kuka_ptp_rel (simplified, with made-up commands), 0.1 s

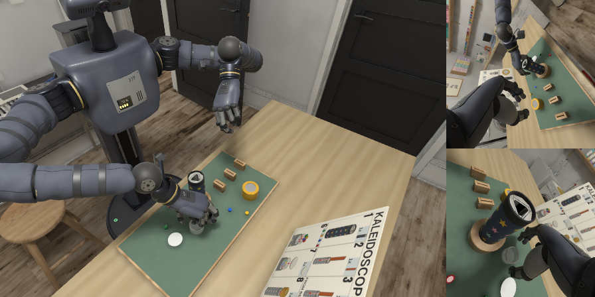R joints 104 44 -113 106 78 -40 21, 562 -121 62, 7 -7 -99, 68 73 -1, 61, tips 15 9 124, 24 85 126, 7 85 126, -10 40 66, -21 39 60. L joints 78 46 -51 120 82 -81 -12, 485 116 223, 36 9 -93, -26 97 0, 23, tips 15 -28 125, 23 -66 126, 7 -65 126, -10 -40 66, -21 -39 60. Torso joints 647. Camera 869 -360 730, -47 54 -70, 75 66 1

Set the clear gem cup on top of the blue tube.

R: PTP_REL {A1 0.01, A2 -0.08, A3 0.01, A4 0.04, A5 -0.23, A6 -0.15, A7 0.48}
R: GRIP(61.6)
L: PTP_REL {A1 -0.08, A2 0.12, A3 0.04, A4 0.05, A5 0.02, A6 0.06, A7 -0.06}
